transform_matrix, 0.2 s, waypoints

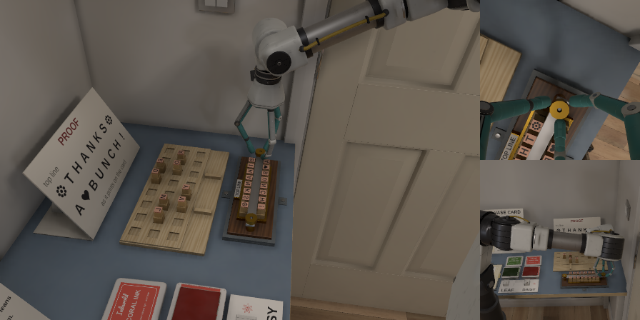R 467 -468 58, 0 0 -100, -95 -31 0, 27, tips 0 -20 199, 18 10 200, -17 10 199. Base. Camera 138 265 691, 36 -68 -64, -86 -50 5
matrix: 0.312 -0.950 -0.003 0.467 -0.950 -0.312 0.000 -0.468 -0.001 0.003 -1.000 0.058; gripper: 0.027; thumb: 0.000 -0.020 0.199; index: 0.018 0.010 0.200; middle: -0.017 0.010 0.199
base: 0.000 0.000 0.000

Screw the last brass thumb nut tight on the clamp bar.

matrix: 0.312 -0.950 -0.001 0.468 -0.950 -0.312 -0.001 -0.468 0.001 0.002 -1.000 0.058; gripper: 0.010; thumb: 0.000 -0.012 0.198; index: 0.007 0.004 0.197; middle: -0.007 0.004 0.197
